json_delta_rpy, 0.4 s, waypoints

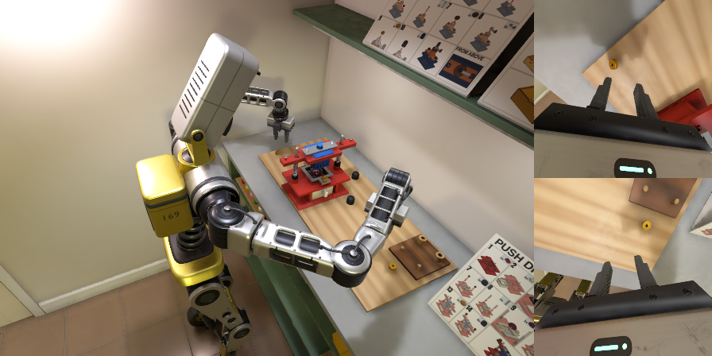R 512 -280 184, 0 0 -100, 50 -86 0, 40. L 490 368 127, 12 9 -99, 64 -77 0, 40. Base. Camera -76 -742 987, 30 68 -66, 91 -41 0

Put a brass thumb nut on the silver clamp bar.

{"right": {"position": {"x": 0.1, "y": 0.1, "z": 0.5}}, "left": {"position": {"x": -1.2, "y": 14.3, "z": -20.7}, "rotation": {"roll": 1.8, "pitch": -2.0, "yaw": -33.1}}}
